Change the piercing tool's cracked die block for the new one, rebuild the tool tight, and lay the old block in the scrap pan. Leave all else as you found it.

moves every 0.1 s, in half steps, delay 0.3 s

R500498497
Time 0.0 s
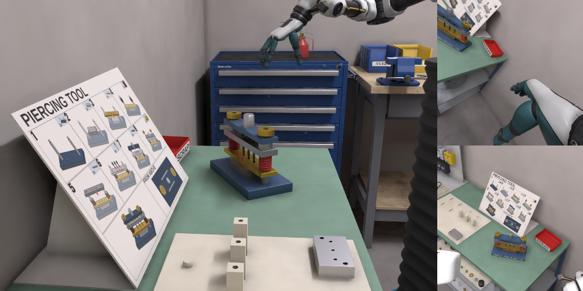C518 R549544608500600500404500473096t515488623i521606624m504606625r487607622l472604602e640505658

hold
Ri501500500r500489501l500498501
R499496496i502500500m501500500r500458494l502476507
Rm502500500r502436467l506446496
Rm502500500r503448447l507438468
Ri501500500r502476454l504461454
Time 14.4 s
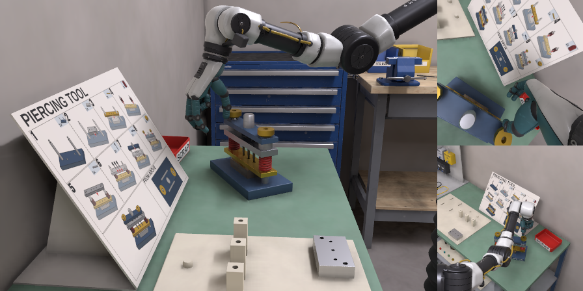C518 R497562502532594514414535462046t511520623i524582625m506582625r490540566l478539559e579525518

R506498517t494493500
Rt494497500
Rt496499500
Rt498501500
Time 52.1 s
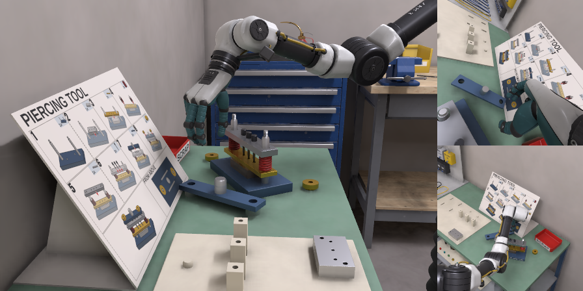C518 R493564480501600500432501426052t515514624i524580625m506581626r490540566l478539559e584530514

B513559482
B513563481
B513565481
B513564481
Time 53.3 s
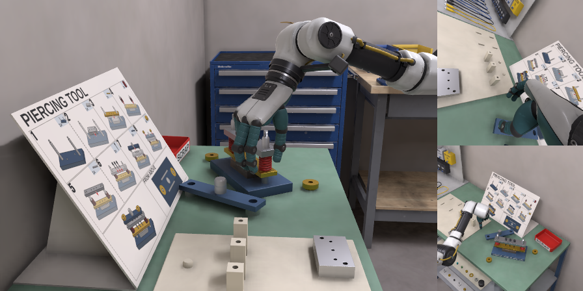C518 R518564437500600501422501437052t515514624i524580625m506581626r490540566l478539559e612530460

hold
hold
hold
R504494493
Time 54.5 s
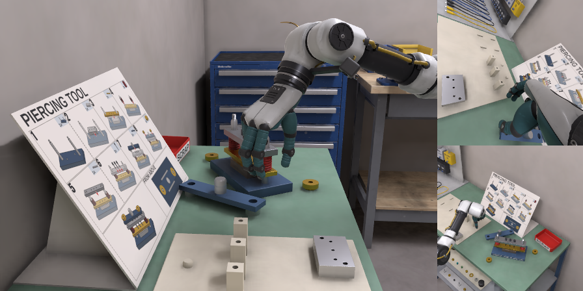C518 R520564433501600501421501438052t515514624i524580625m506581626r490540566l478539559e615530453

Re494518503
R503492500e493520504
Re491522503
Re489526503
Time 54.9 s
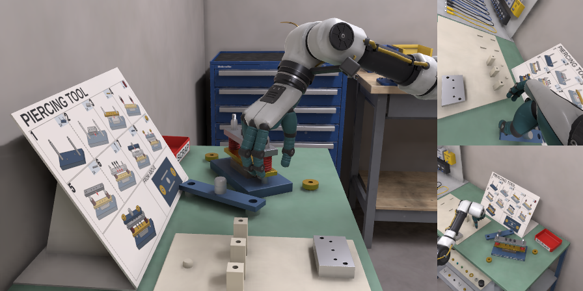C518 R520564432501600501421501438052t515514624i524580625m506581626r490540566l478539559e615532453

Re489528503
Re486528503
Re486528503
Re486530503
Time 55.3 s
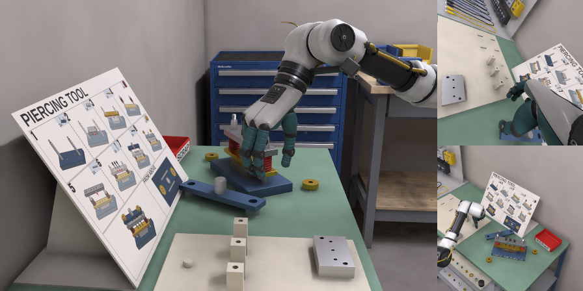C518 R520564432500600501421501438052t515514624i524580625m506581626r490540566l478539559e614537453

Re484530501
Re484530501
Re483528500
Re483528500
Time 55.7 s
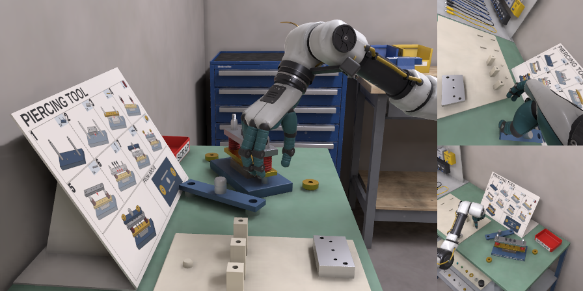C518 R520564432500600501421501438052t515514624i524580625m506581626r490540566l478539559e611544454

Re483528500
Re484524501
R503496500e486520500
Re489516500
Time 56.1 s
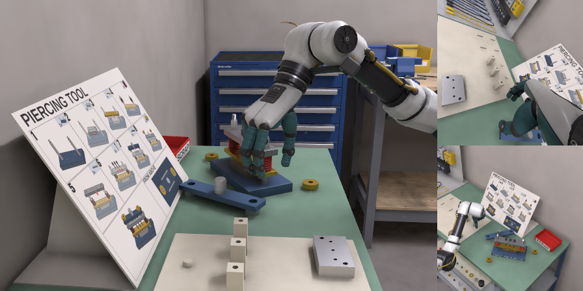C518 R520564432500600501421501438052t515514624i524580625m506581626r490540566l478539559e608550454

Re489514500
hold
Re494506500
hold
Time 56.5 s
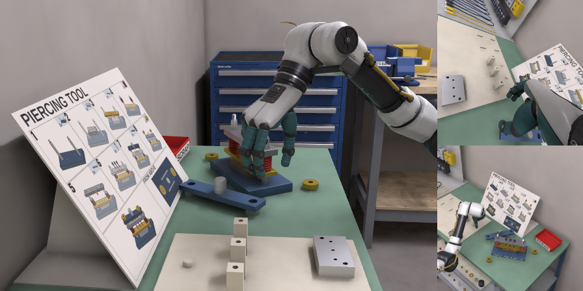C518 R520564433500600501421501438052t515514624i524580625m506581626r490540566l478539559e605556453

R504502499
hold
hold
R510500527500504500500
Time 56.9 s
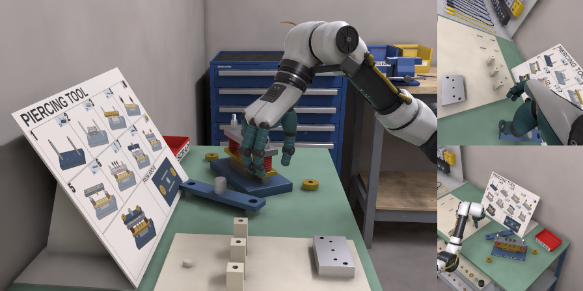C518 R520564433501600501421501438052t515514624i524580625m506581626r490540566l478539559e604557453

R518498555500506500500
R525496585500510500500
R526496603500512500500
R520496612500514500500
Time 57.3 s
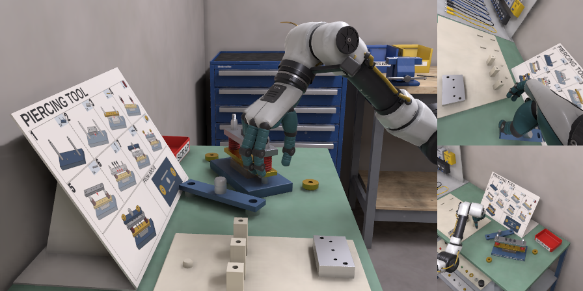C518 R520564434500600501421501439052t515514624i524580625m506581626r490540566l478539559e605558455

R510494613500514500500
R495494612499514501500
R481496612499514501500
R468496607500514500500
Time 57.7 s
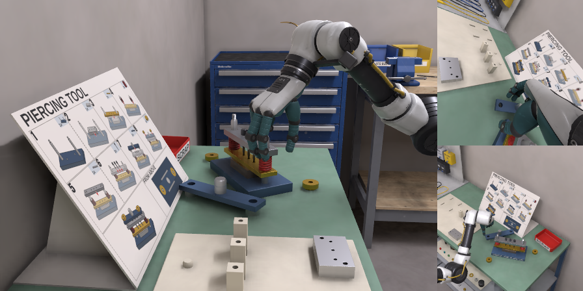C518 R525563455500600501416501446052t515514624i524580625m506581626r490540566l478539559e610558475

R458494600500514500500
R461494583500512500500
R471496562501508501500
R487496532
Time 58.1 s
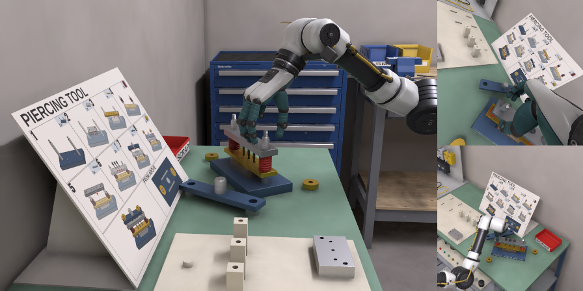C518 R521563479500600500411500455052t515514624i524580625m506580626r490540566l478539559e612551487

R499496510501502501500
hold
hold
R504514496503500500500
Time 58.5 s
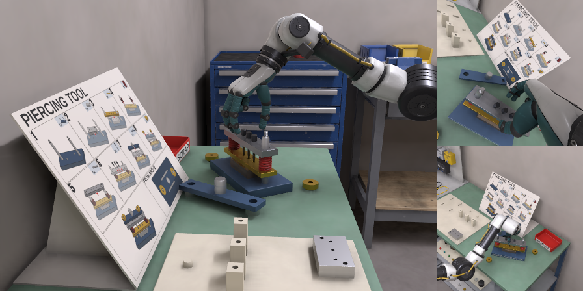C518 R514563493500600499408500460052t515514624i524580625m506580626r490540566l478539559e607543485

R507528496
R506534497
R504528499
R504518499
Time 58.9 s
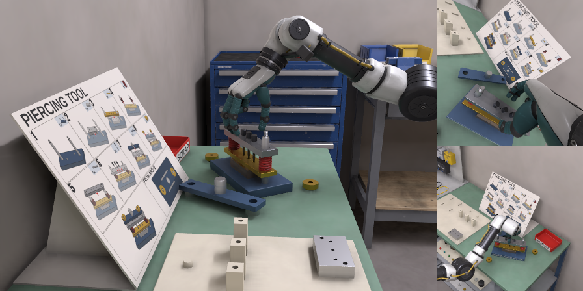C518 R514565493500600501408501461052t515514624i524580625m506580626r490540566l478539559e607544485

hold
hold
hold
hold
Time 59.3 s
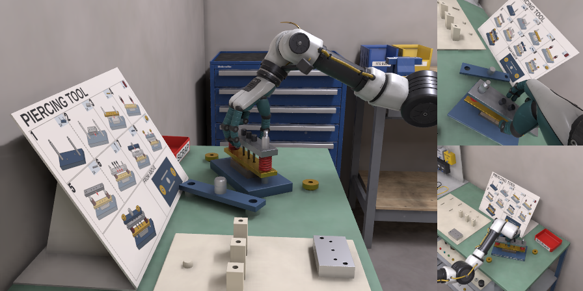C518 R514571493500600501408501461052t515514624i524580625m506580626r490540566l478539559e609547486

hold
Rt500505500i500495500m500494500
hold
Ri500495500
Rt499504500i500495500m500494500
Rt499504500i500495500m500494500
Ri500495500m500494500
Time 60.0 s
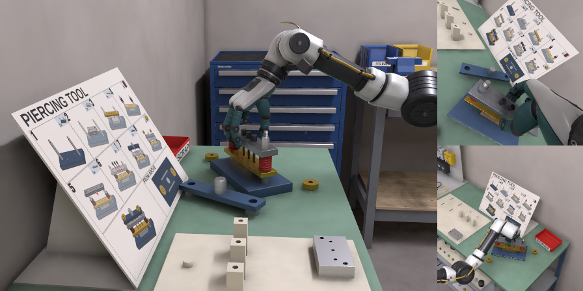C518 R514571493500600501408501461043t516517624i524576625m506575626r490540566l478539559e609547486

Rt500499500i500499500m500498499
Rt501515497i499493498m500492497r500500499
Rt503530491i498486496m500485494r500500497l501501498
Rt504540485i497480494m499480492
Rm499480492r500500497l501501497
Rt504539485i498479494m499479492r500500497
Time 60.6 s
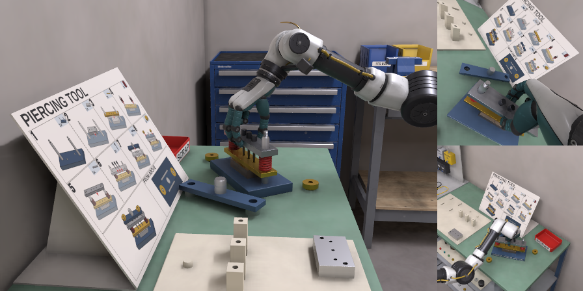C518 R514571492500600501408500461037t515520624i524572625m506572626r490540566l478539559e609547486

Rl501500498
Rr500500497l500500498
hold
R504494499r500501497l500500498
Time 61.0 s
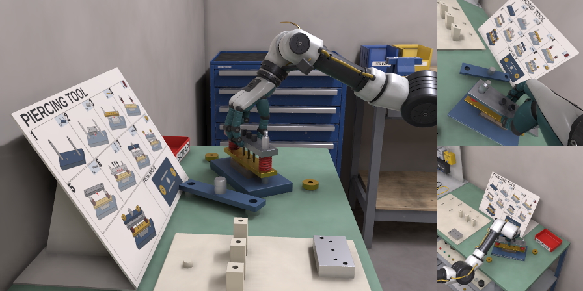C518 R514571492500600501408500461034t515522624i523571625m506571625r490541562l479540556e609547486

R504482499
R504468499r500501498l500501498
R504446499
R506432497
R506424497r500501498l500501499
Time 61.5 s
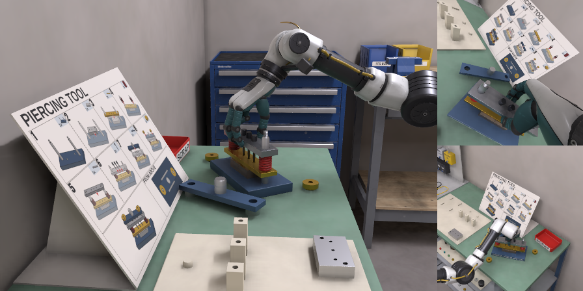C518 R514570493501600501408501461034t515522624i524571625m506571626r490541558l479540553e609547486

R504424496
R504420490
R503420480
R500442455500506500500
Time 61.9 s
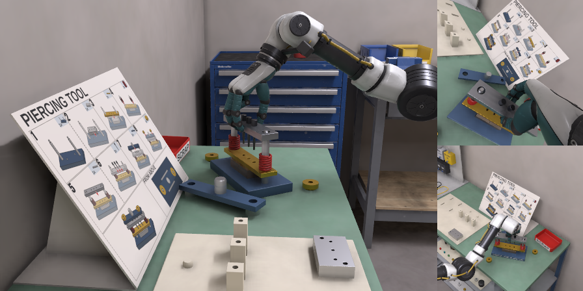C518 R514560493500600501408501461034t515522624i524570625m506571626r490542557l478541552e606542484

R498472426500512500500
R496500402500516500500
R494510394500516500500
R492514387500516500500
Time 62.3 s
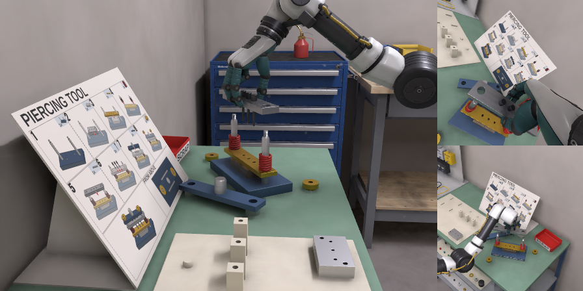C518 R513546488500600500407500462034t514522624i524570625m506571626r490542556l478542551e602535479

R492512387500516500500
R494512388500516500500
R492512387500516500500
R492514387500516500500
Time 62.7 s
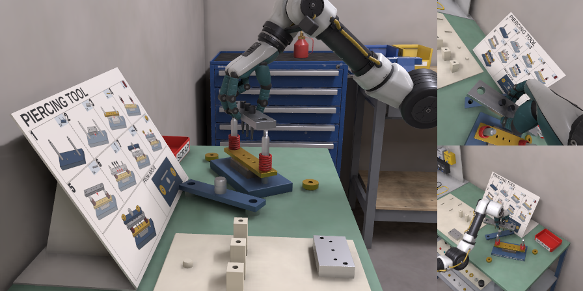C518 R511549467501600500404501473034t515522624i524570625m506571626r490542556l478542551e600544466

R492512390501516501500
R492514390501516501500
R492512390500516500500t506540484r499501500
R492512390500516500500
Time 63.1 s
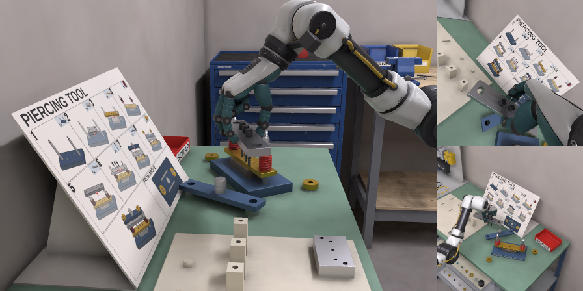C518 R509554443501600500401501485034t514522624i524570625m506571626r490542556l478542551e600548448

R492512390500516500500
R492514390500516500500
R492512392501516501500
R495506409501514501500
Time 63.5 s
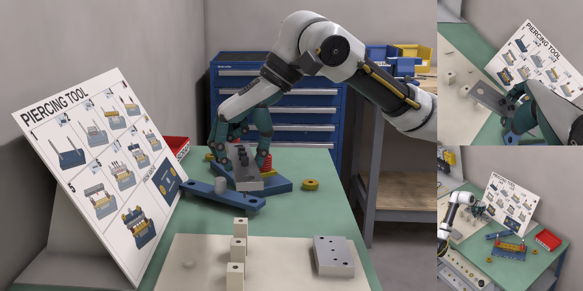C518 R506559420501600500400501497034t515522624i524570625m506570626r490543556l478542551e601546429

R498502435500510500500
R502496467
hold
hold
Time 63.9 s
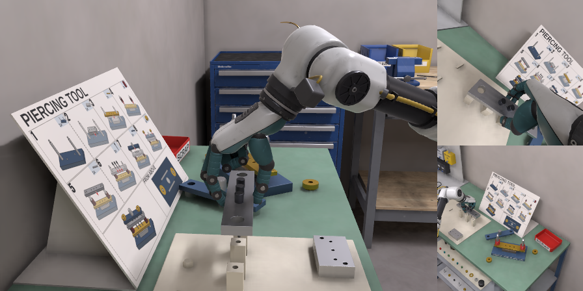C518 R504563398502600501400502508034t516522624i524570625m506570626r489543556l478542551e603536415

R504490501t503540484
hold
hold
hold
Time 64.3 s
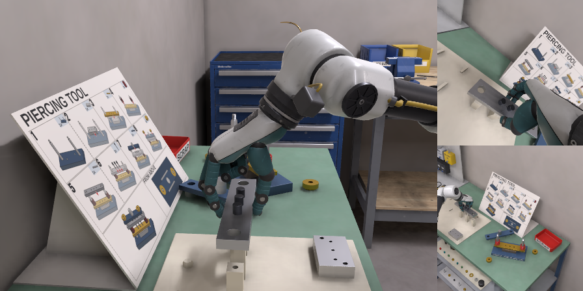C518 R503564394502600501401502510034t516522624i524570625m506570626r489543556l478542551e603531413

hold
R507488501
R508488503
hold
hold
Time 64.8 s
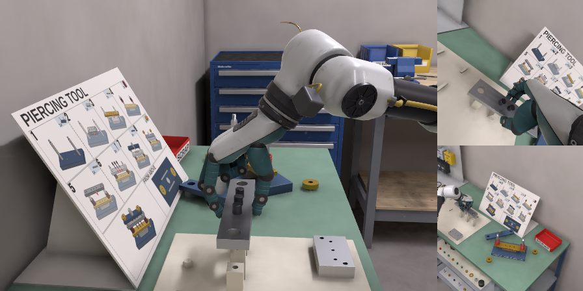C518 R503564394502600501401502510034t516522624i524570625m506570626r489543556l478542551e603531413

hold
R504496501500500503500
R503504503500498503500
R506510503
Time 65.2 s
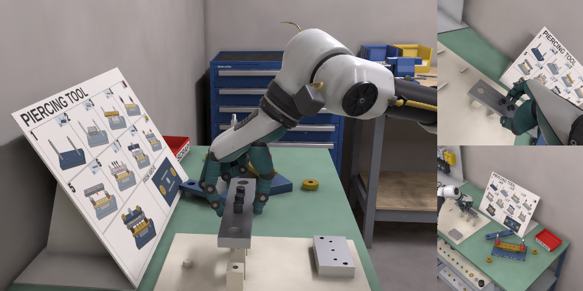C518 R504564394502600500401502510034t516522624i524570625m506570626r489543556l478542551e603532413

R506506500
R506500500
hold
R506490500t502540484
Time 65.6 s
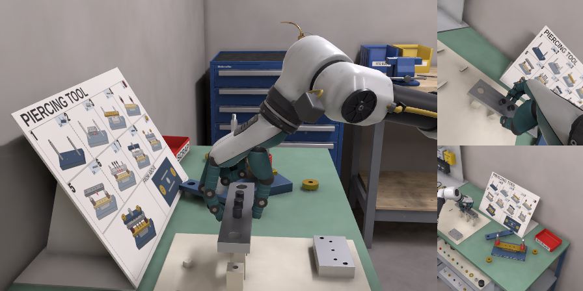C518 R503566394501600501400501509034t516522624i524570625m506570626r489543556l478542551e603534413

hold
hold
hold
hold
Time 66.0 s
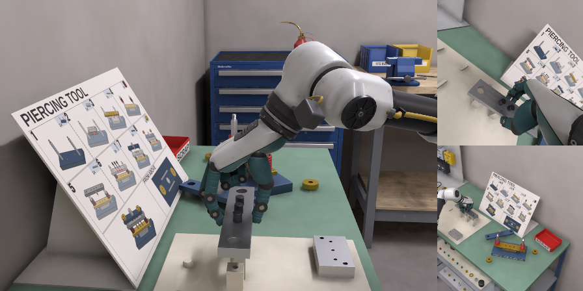C518 R503568394501600500400501509034t516522624i524570625m506570626r489543556l478542551e604535413

R506498497503504500500
R506508497503506500500
R506520497
R506524500501502501500
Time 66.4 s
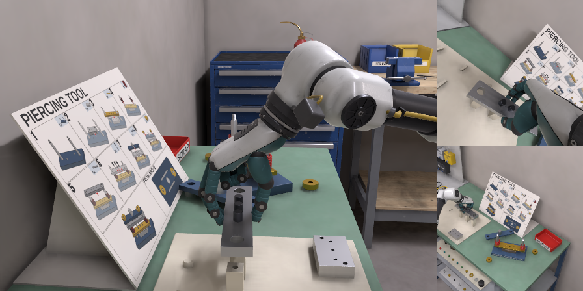C518 R503568394501600500400501509033t514522624i524570625m506571626r489543556l478542551e604535413

R506522500
R506514500t506540484
hold
hold
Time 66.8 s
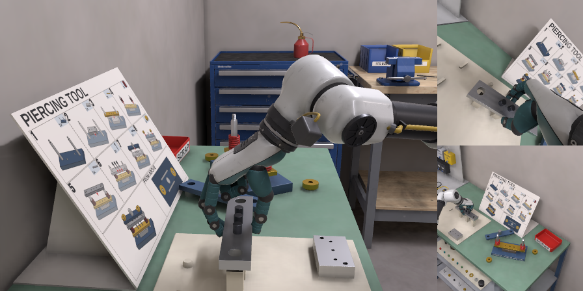C518 R503573394501600502401501512033t514522624i524570625m506571626r489543556l478542551e604536413

R506492500
R506492500
R506496500t503531490i498485496m500484494
Rt501511498i499495499m500494498
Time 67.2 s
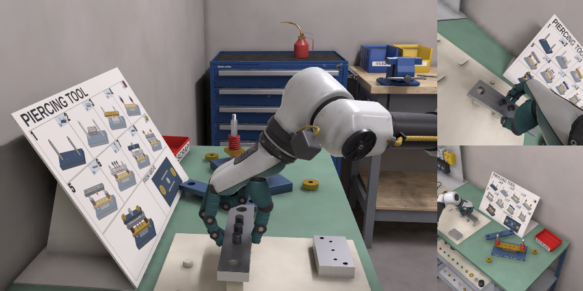C518 R503576394501600502401501512033t515522624i524570625m506571626r489543556l478542551e604537413

Rt500499500i500501500m500501500
Rt500497500i500503500m499503500
R506494500t500495500i500505500m500505500
R506478503t500485499i500517499m500516499r500498503l500499501
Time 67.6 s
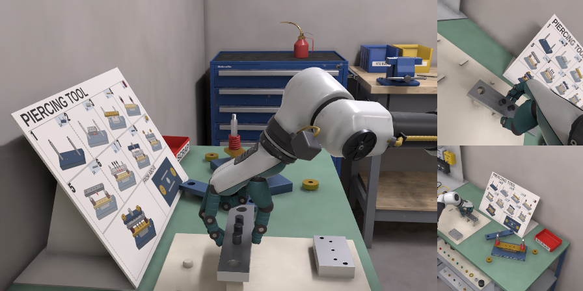C518 R503576394501600502401501512035t515521624i524571625m507571626r489543556l478542551e604537413

R506462511i500514500m500514500r500498506l501498505
R504464533500496500500t500491500i500509500m500509499r500499504l500499504
R505480557500492500500t500498500r500500503l501499503
R504494583499488499500t500501501i499499500r500500502l500500502
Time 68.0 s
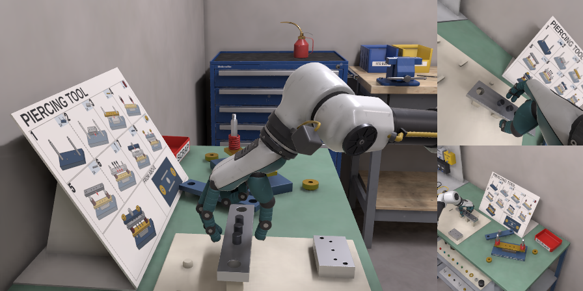C518 R503573394501600502401500512055t515511624i524582625m506582626r490542557l478541552e604536413

R502496599499486499500
R502496607500484500500r500500502l500500502
R503496606500484500500r500500502
R503496606500484500500l501500502
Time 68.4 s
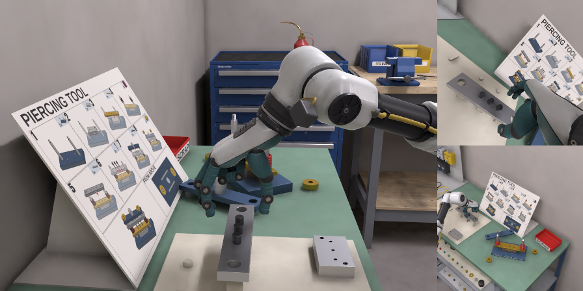C518 R503570408501600502400501506065t515506624i524587625m506587625r490541562l478540556e603543419

R502494607500484500500r500500502
R503496609500484500500
R502494610499486501500
R502496607499486501500r500499501l500499501
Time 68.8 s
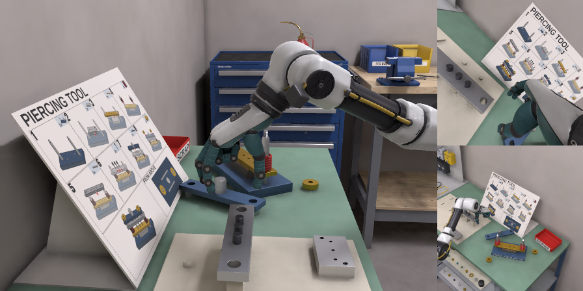C518 R503570431501600502400501494065t515507625i523586625m506587625r490541564l478540558e602550435

R502494607500484500500
R502496607499484499500
R502494607499484501500
R506496606499482501500
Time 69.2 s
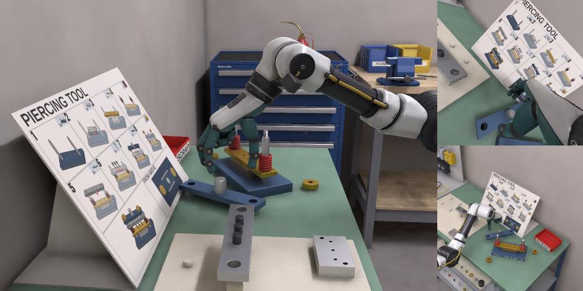C518 R503570454500600501401500483065t515507625i523586625m506587625r490541566l478539559e601550452

R513502602500480500500
R530514594500482500500
R549524581500488500500
R556530557499492501500
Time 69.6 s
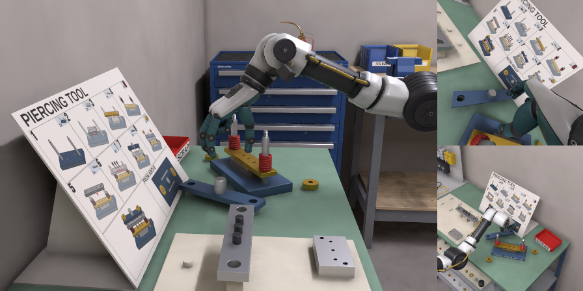C518 R503570477500600500405500470065t515507625i523586625m506587625r490540566l478539560e600544466

R551526534499492501500
R532514513
R514502500
hold
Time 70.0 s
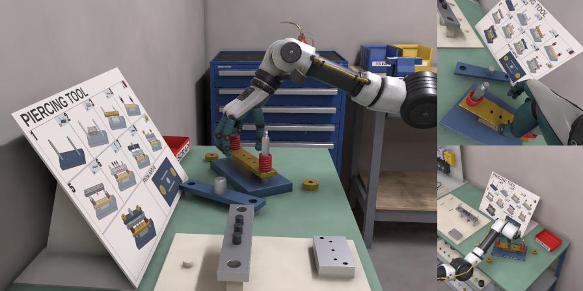C518 R512576492500600500408500462065t515507625i523586625m506587625r490540566l478539560e607547482

hold
hold
hold
R504512499
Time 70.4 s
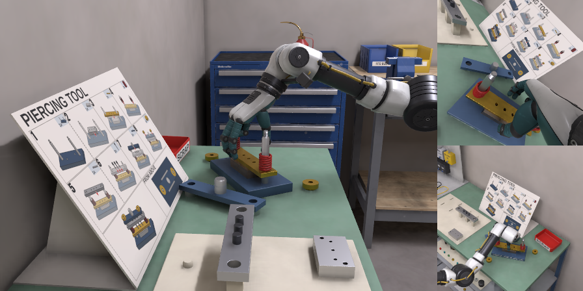C518 R514578493500600500408500460065t515507625i523586625m506587625r490540566l478539560e611550487

R504528499
R504536499
R504530499
R504518499
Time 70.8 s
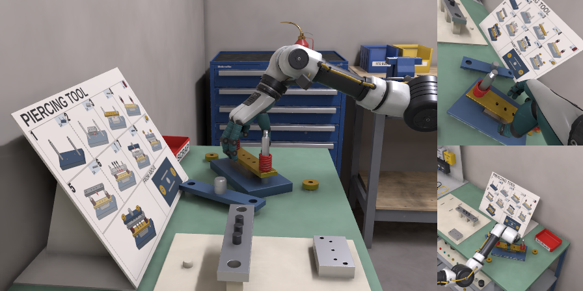C518 R514580493500600500408500461065t515507625i523586625m506587625r490540566l478539560e611550487

hold
hold
hold
hold
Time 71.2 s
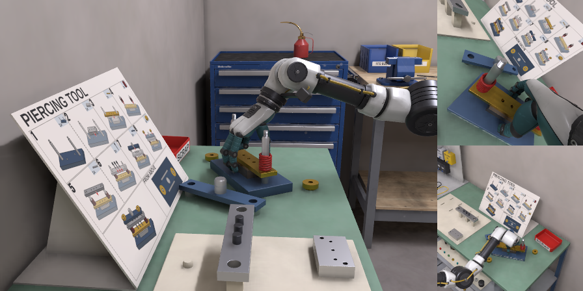C518 R514586493500600500408500461065t515507625i523586625m506587625r490540566l478539560e612552487

R503496497
hold
R503496497
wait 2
Rt500503499i500495500m500495500
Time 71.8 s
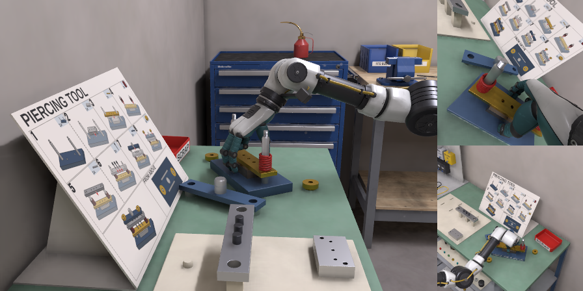C518 R514586493500600500408500461065t515507625i523586625m506587625r490540566l478539560e612552486

hold
Rt500504500i500495500m500495500
Rt500505500i500495500m500495500
Rt500505500i500495500m500495500
Rt500504500i500495500m500495500
Rt500504500i501500500m500500501
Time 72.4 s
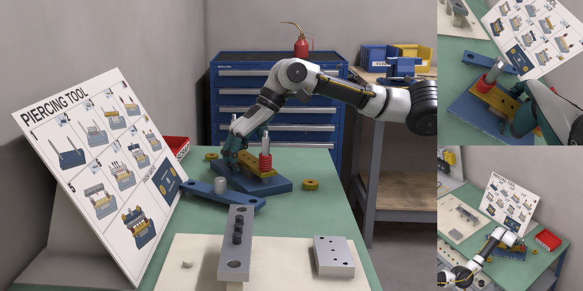C518 R514586493500600500408500461057t515510624i523582625m506582625r490540566l478539560e612552486

R504496499t501510499i500495499m500496499
Rt503531493i499485497m500485496r500500497l501501498
Rt505549482i497474494m499475491
Rt506553477i497471492m499473489l501501497
Rt506554475i497470491m499471488r500500497l501500497
Ri498469491m499471489
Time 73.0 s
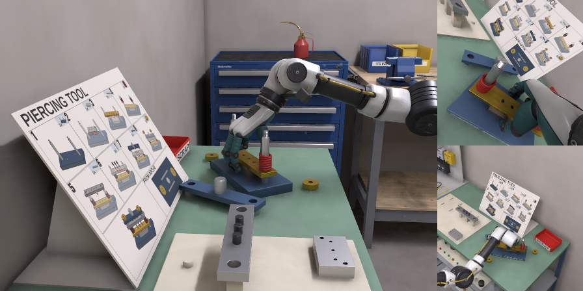C518 R514586493500600500408500461047t515516624i524578625m506578625r490540566l478539559e612552486

Rr500500497l500500498
Rr500501497l500500498
R504494499500500500500
R504488499i496470491r500501497l500501498
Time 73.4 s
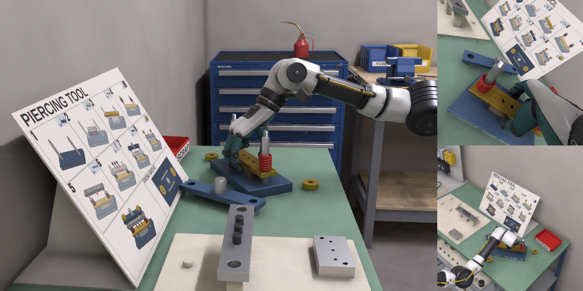C518 R514586493500600500408500461045t515517624i525577625m506577625r490540561l479539556e612552486

R504478499
R504466499
R504450499r500501498l500501498
R504428499
